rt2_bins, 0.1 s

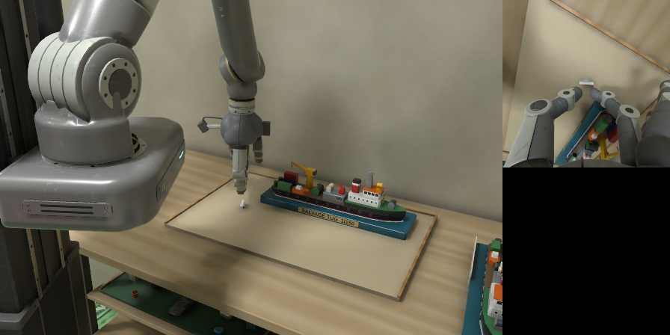R 242 413 79, 0 -1 -100, 3 100 -1, 13, tips 0 -19 176, 30 124 157, 0 16 178, -30 125 157. Base. Camera 332 -660 567, -6 92 -39, 100 7 1

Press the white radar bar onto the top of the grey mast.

0 128 128 126 128 128 128 233 128 128 128 128 128 128 128 128 128 128 128 128 128 128 128
